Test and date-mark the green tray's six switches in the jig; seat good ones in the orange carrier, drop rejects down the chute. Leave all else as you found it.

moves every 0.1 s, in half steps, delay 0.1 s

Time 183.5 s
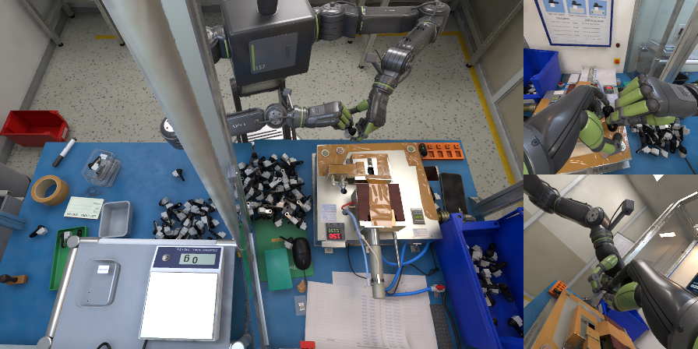C566 R561689375576564488565425507000t516538625i516555626m506545564r490542557l478542552e434686371 L562691372436576484484507598039t515491616i515417616m506457574r490460566l479461560e634671464

Lt501497496i501502497
Lt499499503i500502501l500500499
Lt499497503i500504501m500500497r500500497l500500497
hold
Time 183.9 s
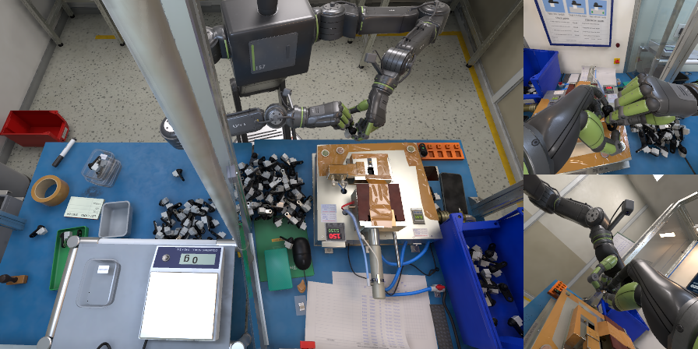C566 R561689375576564488565425507000t515539625i516556626m506545564r490542557l478542552e434686371 L562691372437576484484507598034t515488612i515420611m506457574r490460566l479461559e634671464

L496498503501498498500t501495499i501505498m500500497r500500497
Lm500500497r500500497l501499497
Lm500500497
Lt500496499m500500497r500500497
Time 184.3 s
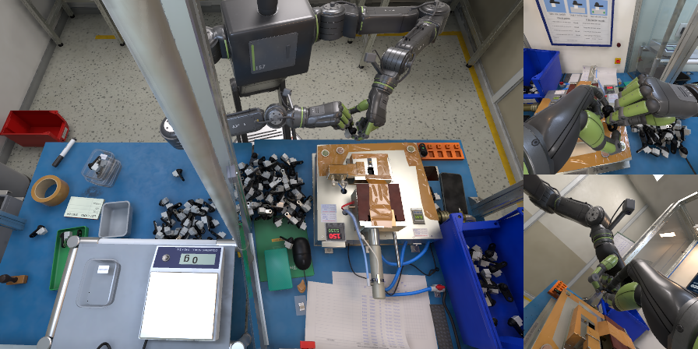C566 R561689375576564488565425507000t515539625i516556626m506545564r490542557l478542552e434686371 L562691372437576484483507598033t515487612i516421611m506456570r490460562l479461556e634671464

Rt501506498i501493498 Lm500500497r500499497l500500498
Rt500502499i500498499
Rt500499500i500501500 Li500504499m500500497l500499498
Rt500497500i500503500
Rt500495500i499505500 Lm500499498r499499499l500499499
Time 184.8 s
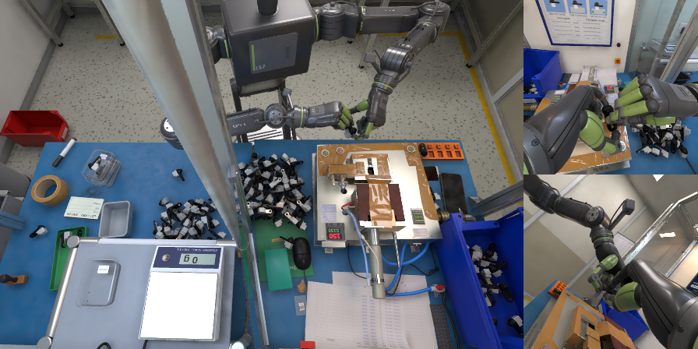C566 R561689375576564488565425507000t515538624i516557626m506545564r490542557l478542552e434686371 L562691372437576484483507598033t515487612i516421610m506456566r491459558l479460553e634671464

Rt500494500i499506500m500500502r500498503l500499502
Rt500496500i499504500m500497505r500498504l501497503
Ri500501500m500499504r500497504l500499503
Rr500500505
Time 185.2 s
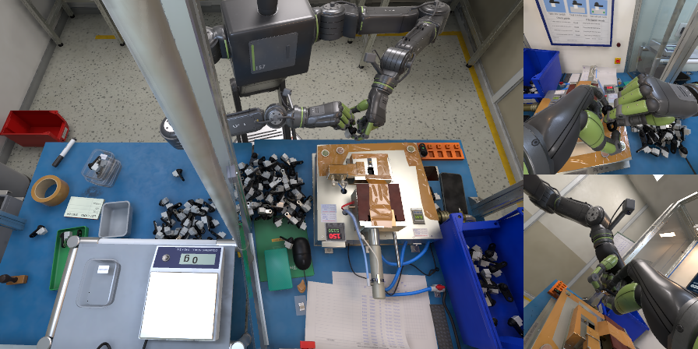C566 R561689375576564488565425507006t515532625i515562626m507543567r490540560l479540554e434686371 L562691372437576484483507598034t515487612i515421610m506455564r490458558l479459552e634671464

Rm500500502r500500504l500500502
R495496502m500500502
R482486505m500500502r500500502
R467474508m500500502l500500502
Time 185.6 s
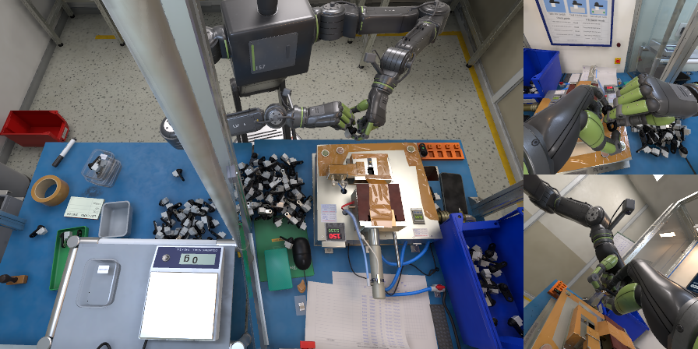C566 R561689375576564488565425507005t515532624i516562626m507543570r490540565l478539557e433686371 L562691372437576484483507598034t515487612i515421610m506455564r490458558l479459552e634671464

R453464510504502500500m500500502
R448464510511506501500m500500502 L497498501
R463486507521510503500m500500502l501500501 L506502496501502494500
R483512503529514505500m500500502l501500501 L514510489503504486500
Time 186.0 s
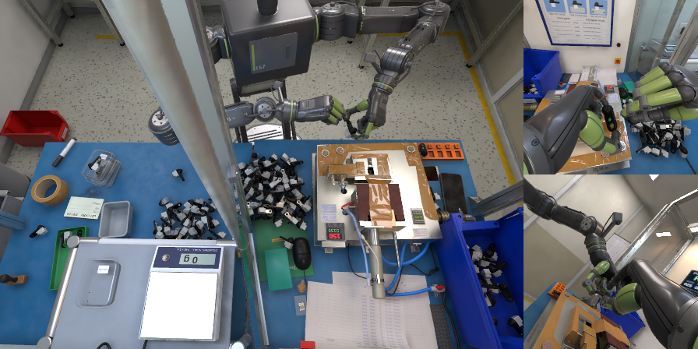C566 R553683376575565489565424502005t515532624i516562626m507543572r490540566l478539558e426682372 L562691372437576484483507598034t515487612i515421610m506455564r490458558l479459552e634671464

R496526500530518506500 L524516483506504478500
R500526500530518506500 L531520477507506472500
R499526502533518505500 L532522475506506470500
R496526503533518505500 L532524475507506468500
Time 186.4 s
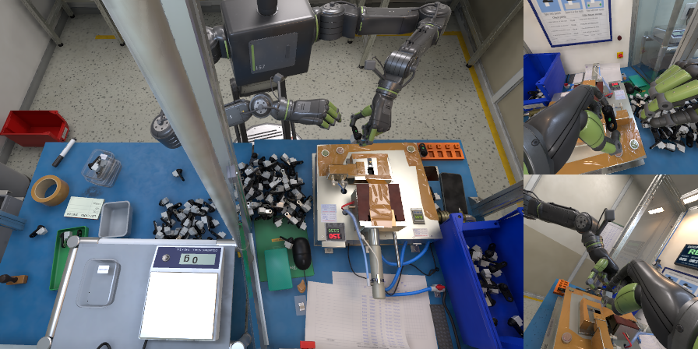C566 R551688377571570496567430474005t515532624i516562626m507543574r490540566l479539559e427692373 L568696368451587490489505599034t515487612i515421610m506455564r490458558l479459552e633669458

R496526500531516504500 L531524477507506468500
R497526501530516506500e513520502 L533524478507506468500
R497528501532518507500e513518502 L534526476507506468500
R497528501533518505500e514518503 L532526475509506469500
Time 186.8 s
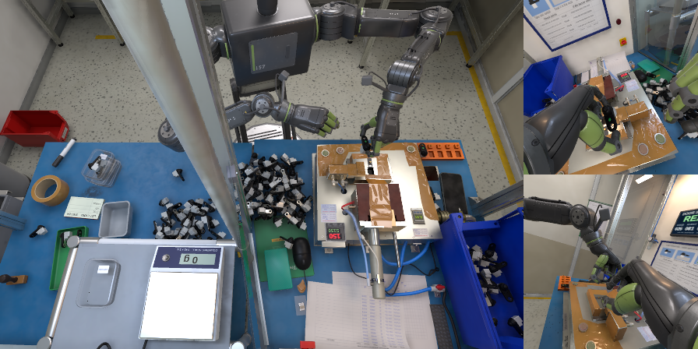C566 R550694377568573505565443450005t515532624i516562626m507543574r490540566l479539559e430698374 L577702362473596497494502600034t515487612i515421610m506455564r490458558l479459552e631667451

R496528503531516504500e512522503 L531528477508506470500
R495528502530516506500 L528532478505506471500
R496526500532518507500 L521536484504504478500e490496475
R497526501533518505500 L514540489503502484500
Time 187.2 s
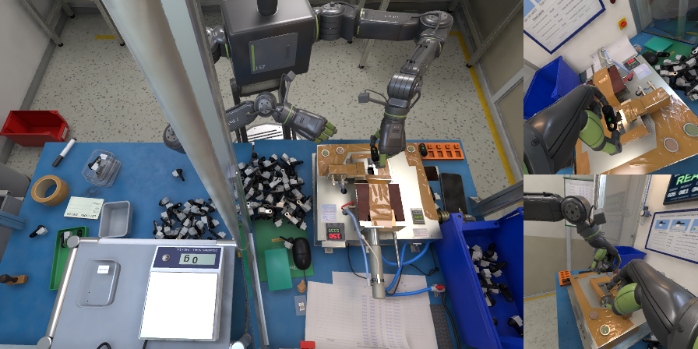C566 R550700377567573513559458432005t515532624i516562626m507543574r490540566l479539559e431702374 L584709358492600502499498600034t515487612i515421610m506455564r490458558l479459552e629666446

R497528501533518505500 L507534495503502490500
R497528501530516506500 L500526500
R497526501530516506500 L499512502
R496528503530518506500 L499502502498500499500
